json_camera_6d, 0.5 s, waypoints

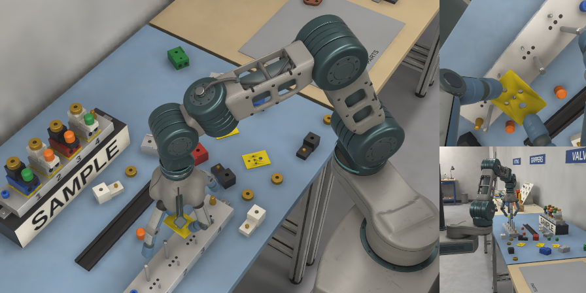R -74 140 1206, 1 63 77, -77 -49 41, 39, tips 0 -28 156, 98 0 155, 0 30 157, -98 0 155. Base. Camera 1149, 0 -64 -77
{"arm": {"position": [-0.074, 0.140, 1.206], "rotation": [-0.644, 0.595, -0.482, -0.765, -0.493, 0.414], "gripper": 0.039, "thumb": [0.000, -0.028, 0.156], "index": [0.098, 0.000, 0.155], "middle": [0.000, 0.030, 0.157], "ring": [-0.098, 0.000, 0.155]}, "base": [0.000, 0.000, 0.000]}

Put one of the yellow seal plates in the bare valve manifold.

{"arm": {"position": [-0.098, 0.172, 1.194], "rotation": [-0.570, 0.633, -0.524, -0.822, -0.436, 0.367], "gripper": 0.025, "thumb": [0.000, -0.017, 0.152], "index": [0.098, 0.000, 0.155], "middle": [0.000, 0.011, 0.148], "ring": [-0.098, 0.000, 0.155]}, "base": [0.000, 0.000, 0.000]}
